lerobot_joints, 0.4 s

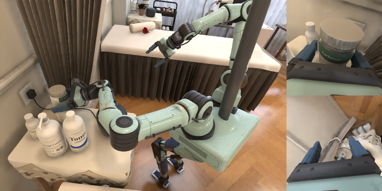R joints 6 9 58 123 116 -35 169, 297 77 230, 52 38 -77, -82 -6 -57, 80. L joints 86 65 90 111 -164 82 -82, 377 588 115, 48 83 -28, 87 -50 0, 94. Torso joints 246. Camera -259 677 648, 54 -54 -65, -65 -75 9
{"right_j1.pos": 6.2, "right_j2.pos": 8.9, "right_j3.pos": 58.0, "right_j4.pos": 122.9, "right_j5.pos": 115.9, "right_j6.pos": -35.1, "right_j7.pos": 168.7, "right_grip.pos": 85, "left_j1.pos": 86.2, "left_j2.pos": 65.1, "left_j3.pos": 89.9, "left_j4.pos": 110.8, "left_j5.pos": -163.6, "left_j6.pos": 82.4, "left_j7.pos": -82.1, "left_grip.pos": 100, "t1.pos": 245.6}

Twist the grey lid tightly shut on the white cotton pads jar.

{"right_j1.pos": 6.2, "right_j2.pos": 8.9, "right_j3.pos": 57.9, "right_j4.pos": 123.0, "right_j5.pos": 115.7, "right_j6.pos": -35.1, "right_j7.pos": 168.9, "right_grip.pos": 85, "left_j1.pos": 88.6, "left_j2.pos": 56.1, "left_j3.pos": 90.1, "left_j4.pos": 118.4, "left_j5.pos": -156.5, "left_j6.pos": 86.0, "left_j7.pos": -75.8, "left_grip.pos": 100, "t1.pos": 246.2}
